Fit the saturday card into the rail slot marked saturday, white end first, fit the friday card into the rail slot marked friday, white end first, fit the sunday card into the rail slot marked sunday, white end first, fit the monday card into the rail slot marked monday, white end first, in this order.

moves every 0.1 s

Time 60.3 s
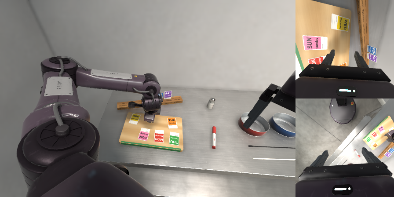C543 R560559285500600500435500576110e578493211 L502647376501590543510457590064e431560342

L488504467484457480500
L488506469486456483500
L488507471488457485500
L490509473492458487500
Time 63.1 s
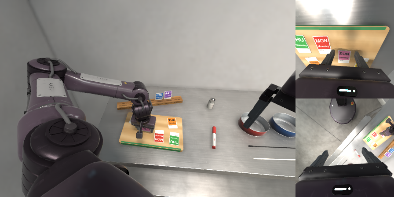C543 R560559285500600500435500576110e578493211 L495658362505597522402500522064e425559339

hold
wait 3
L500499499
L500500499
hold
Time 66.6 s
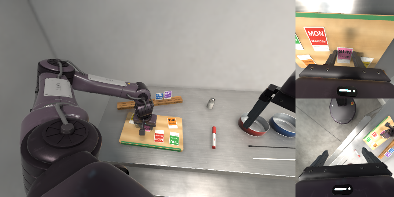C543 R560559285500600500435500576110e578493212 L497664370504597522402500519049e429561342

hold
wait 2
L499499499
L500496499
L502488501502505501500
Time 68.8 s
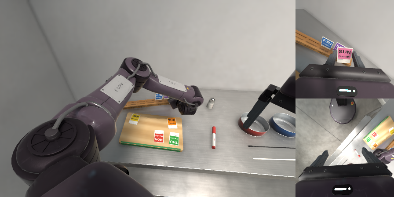C543 R560559285500600500435500576110e578493211 L539641417486537592590465527049e486564348

L521505529509511532500
L517507526507507525500
L513508521505505518500e528527479
L507509515503503510500e517525483
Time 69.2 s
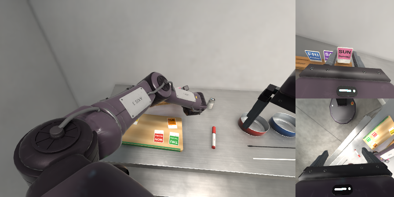C543 R559559285500600500435500576110e577493211 L545644428484523596599497517049e502572339

L502509509502502504500e510520487
L500507504
L499505500
L499502499
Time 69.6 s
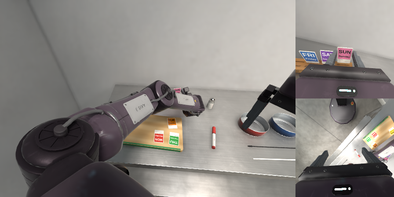C543 R559560285500600500435500576110e578493211 L546648431485522596599498515049e505577336

L499501498
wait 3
L499498498
hold
L499497497
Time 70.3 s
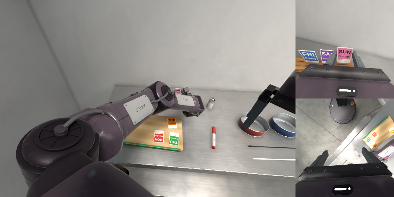C543 R559560285500600500435500576110e578493211 L546648431485522596599498515049e505578336

hold
hold
hold
hold
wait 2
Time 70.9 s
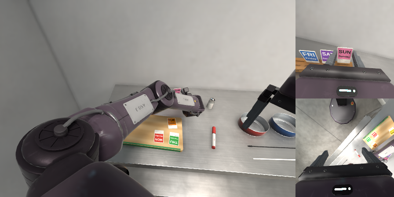C543 R559560285500600500435500576110e578493211 L546648430485522596599498515049e505578336

L500501498499499501500
L500503498498499501500
L500503497
L499502498
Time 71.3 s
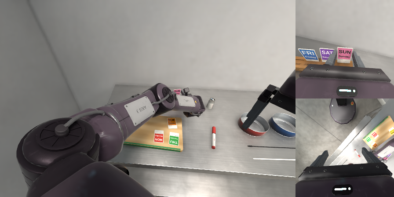C543 R559560285500600500435500576110e577493211 L546650430484524596599499516049e506579335

L499503497501500501500
L499503497502500501500
L499503497503500500500
L499503496504500500500
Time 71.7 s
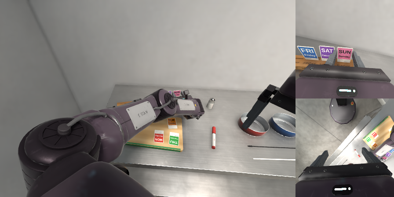C543 R559560285500600500435500576110e578493211 L546652430484521597599500517049e507583332

L499503496
L499502497502500500500
L499500498e500507496
L499500497e497504500
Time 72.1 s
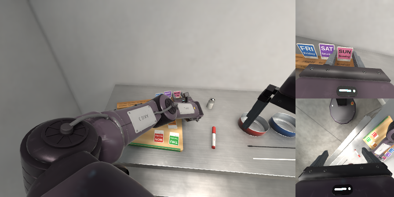C543 R559559285500600500435500576110e577493211 L547654430484518597599499517049e508586330

Le499502500
hold
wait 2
L498498498500500500510
L498498498500500500506
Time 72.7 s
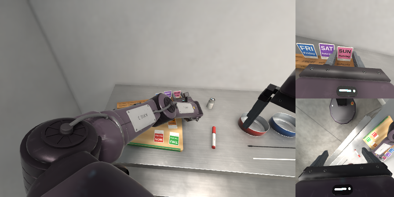C543 R559559285500600500435500576110e577493211 L547654430484518597599500517049e507586331

hold
L499498497
hold
hold
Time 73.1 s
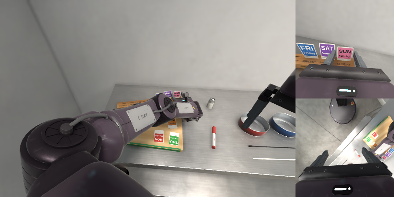C543 R559559285500600500435500576110e577493211 L546654430484518597599500517055e507586330

hold
hold
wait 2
L499497495
L500497492500500500509
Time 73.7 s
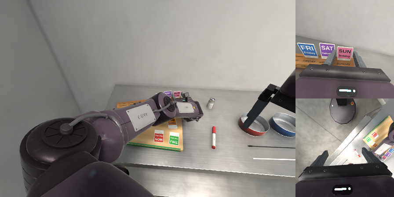C543 R559559285500600500435500576110e577493211 L547654429484518597599499516055e507586331

L500497492
L499496493500500501500
L498493489499501504500
L497491483497502508500
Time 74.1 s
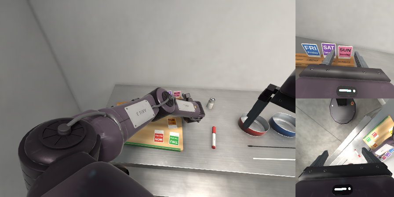C543 R559559285500600500435500576110e577493211 L547652425484519597599504515064e506583333

L494489477494504516500
L490488473490507525500
L487488469486510533500e485471518
L484489467484513539500e479475517
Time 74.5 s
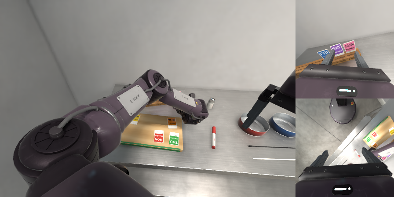C543 R559559285500600500435500576110e577493211 L543648413487530595590544498064e500571341

L483491466483516541500e475478517
L483493466482519542500e477479514
L483494466482522541500
L482496465482524540500
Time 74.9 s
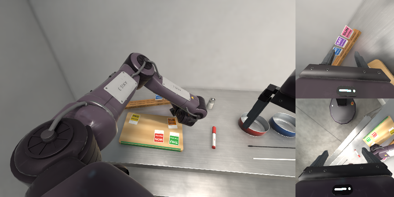C543 R560559285500600500435500576110e578493211 L536645399492548587542581459064e489560347

L482497465483526539500
L482498464484528538500
L481500464484530537500
L481501464484532535500
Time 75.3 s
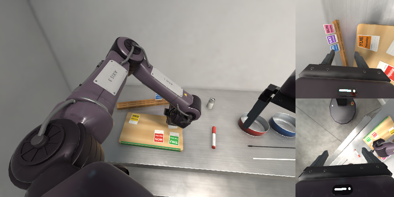C543 R560559285500600500435500576110e578493211 L528645384496565576472572437064e481549350

L481503464485534533500e475490504
L482504463486536532500e473495503
L483505464486537529500e470501503
L484507464487537527500e471505502
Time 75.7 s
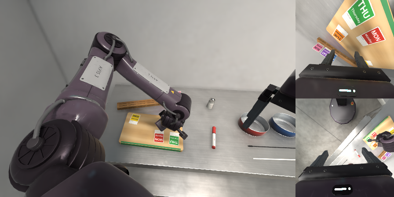C543 R560560285500600500435500576110e578493211 L520647368501579561416534457064e469546351

L484510466489535523500e473509501
L486512470490532519500e476507499
L489513476492527515500e480511499
L492513481494522511500e485512500
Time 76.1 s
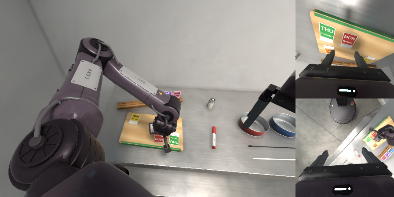C543 R560559285500600500435500576110e578493211 L515653357504587549400506497064e458550351

L495513487496515507500
L498511492497509504500
L499507496498504502500
L499503498
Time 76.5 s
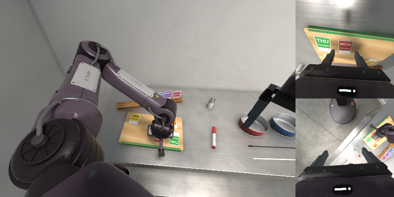C543 R560559285500600500435500576110e578493211 L514657354504589545400500510064e456552351

L500501499
L500501499
hold
L500500498
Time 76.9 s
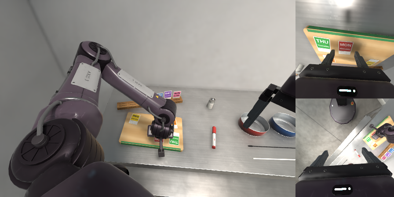C543 R560559285500600500435500576110e578493211 L514658354504589545400500509064e456552351

hold
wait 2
L499499499
L499500499
L499505500
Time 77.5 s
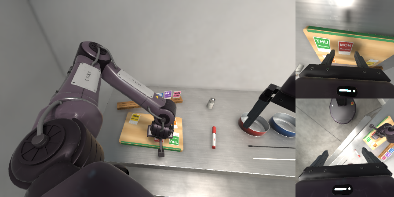C543 R560559285500600500435500576110e578493211 L514658354504589545400500509064e456552351

L499511500
L499511500
L500508499
L500505499
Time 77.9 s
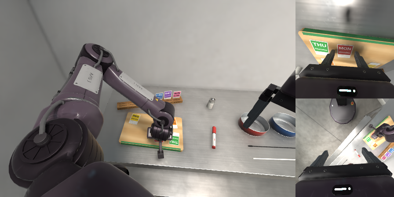C543 R560559285500600500435500576110e578493211 L514663355504589545400500509064e457554351

L500504499
hold
L500501498500501500472
hold
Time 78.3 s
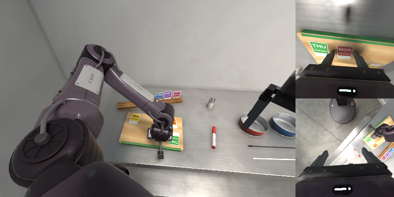C543 R560559285500600500435500576110e578493211 L514663355504589545400500510064e458555351

L499501498500500500500
hold
hold
hold
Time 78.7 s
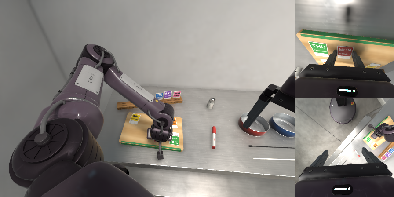C543 R560559285500600500435500576110e578493212 L514663355505589546401500510049e458555351

hold
hold
hold
L499499499
L499497499
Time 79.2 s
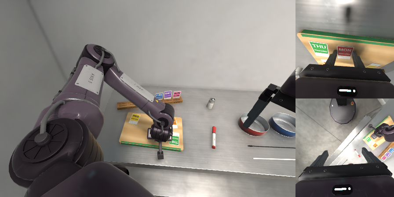C543 R560559285500600500435500576110e578493211 L514663355504589545400500510049e458554351

L499490500500497498500
L497483501501492496500
L493478505502485493500
L489475509503477489500
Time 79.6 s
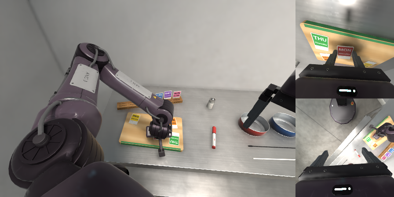C543 R560559285500600500435500576110e578493211 L512657356504588547400506498049e453553350

L484474515504469485500
L479477520506463481500
L475480524508461478500
L474483525509460476500
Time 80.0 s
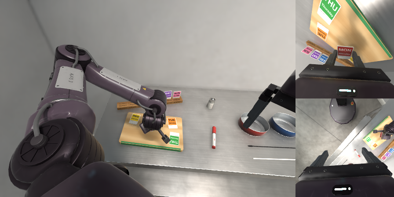C543 R560559285500600500435500576110e578493211 L503647365501583555420534450049e440553347

L473486525509460475500
L473489525510461474500
L473491526510462472500
L473493527511464470500
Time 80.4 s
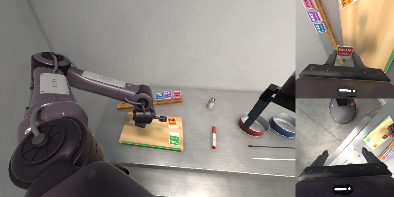C543 R560559285500600500435500576110e578493211 L492643377497575566480564426049e426556340

L472495527511465470500
L472495527512466469500
L473497527512467467500
L473498527513469466500
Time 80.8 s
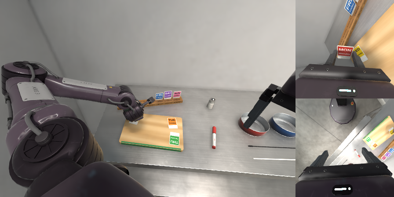C543 R560559285500600500435500576110e578493211 L480641389492565576549568446049e414558329

L473499527513470466500
L474501527514472466500
L476503527513476467500e502494503
L477504526512479469500e506495507
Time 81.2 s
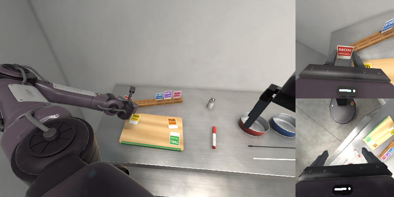C543 R560559285500600500435500576110e578493211 L468642402488554583592537489049e410556326

L480506524511483474500
L483507522509486479500
L487509518506490485500
L490509515504494490500
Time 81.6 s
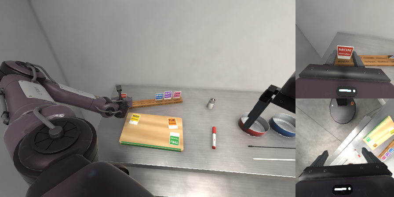C543 R560560285500600500435500576110e579493211 L460646412486547587599505514049e414556329

L494508510502497495500
L496507505
L498504502500500500500
L499502500
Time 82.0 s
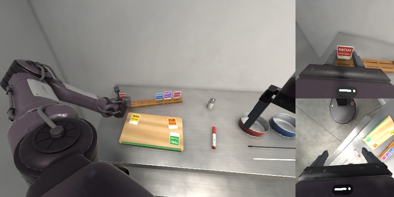C543 R560560285500600500435500576110e579493211 L458650416486546588599500516049e416557332

L500501498
L500501498
hold
hold
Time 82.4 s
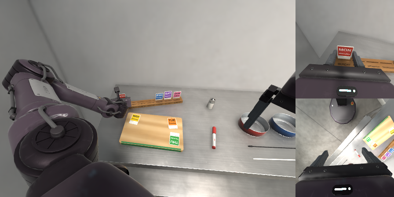C543 R560560285500600500435500576110e579493211 L458651416486546588599500516049e417557332

hold
hold
L500499498
L501499498
hold
L500499499
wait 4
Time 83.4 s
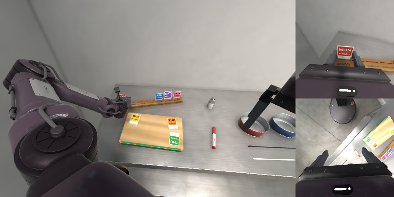C543 R560560285500600500435500576110e579493211 L458651416486546588599500516049e417557333

hold
L501500498501500499500
L502502497
L501503498
L500503499500501500500
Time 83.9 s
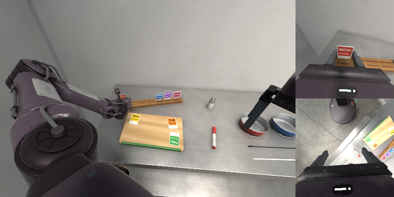C543 R560560285500600500435500576110e579493211 L458652416486545588599499516049e418558333

L500503499499501500500
L499503499497500500500
L499504500496500499500
L499504500496500499500
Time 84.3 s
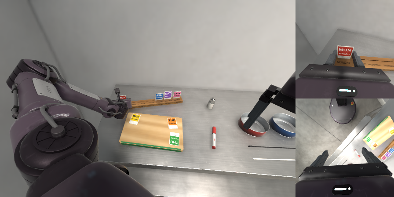C543 R560560285500600500435500576110e579493211 L458654416487549586599499516049e418558334

L500503499
L501502499499500500500
L500502499499500500500
L500501498
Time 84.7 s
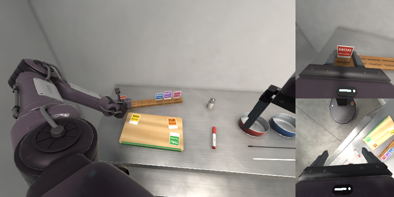C543 R560560285500600500435500576110e579493211 L458656417487551585599499516049e419558334

L500501498
hold
hold
L500499499500500500500
hold
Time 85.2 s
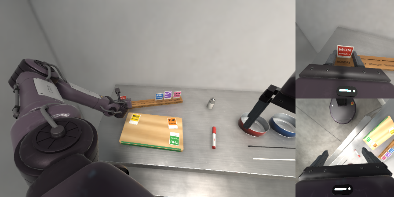C543 R560560285500600500435500576110e579493211 L458656417487551585599499516049e419558334

hold
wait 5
L500499499500500500510
L500499499500500500506
hold
